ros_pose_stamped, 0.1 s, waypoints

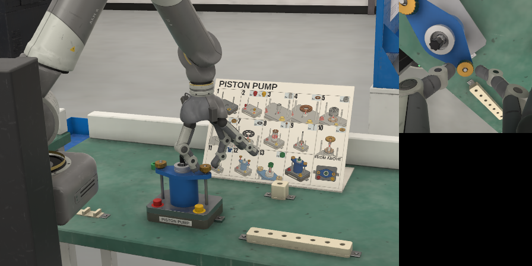R 431 -260 158, 0 -1 -100, 65 -76 1, 33, tips 0 -29 176, 30 122 159, 0 27 178, -30 123 158. Base. Camera -1073 -658 745, 92 25 -31, 25 -97 -4
pose: {position: {x: 0.4313, y: -0.2603, z: 0.1583}, orientation: {x: 0.938, y: 0.346, z: -0.002, w: 0.003}}
gripper: {position: 0.0326}
thumb: {thumb_x: 0.0000, thumb_y: -0.0293, thumb_z: 0.1758}
index: {index_x: 0.0303, index_y: 0.1223, index_z: 0.1592}
middle: {middle_x: 0.0000, middle_y: 0.0266, middle_z: 0.1783}
ring: {ring_x: -0.0303, ring_y: 0.1235, ring_z: 0.1582}
base: {forward: 0.0000, left: 0.0000, turn_left: 0.000}

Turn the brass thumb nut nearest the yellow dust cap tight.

pose: {position: {x: 0.4310, y: -0.2601, z: 0.1584}, orientation: {x: 0.693, y: 0.720, z: -0.003, w: 0.002}}
gripper: {position: 0.0330}
thumb: {thumb_x: 0.0000, thumb_y: -0.0290, thumb_z: 0.1757}
index: {index_x: 0.0303, index_y: 0.1251, index_z: 0.1571}
middle: {middle_x: 0.0000, middle_y: 0.0260, middle_z: 0.1783}
ring: {ring_x: -0.0303, ring_y: 0.1249, ring_z: 0.1567}
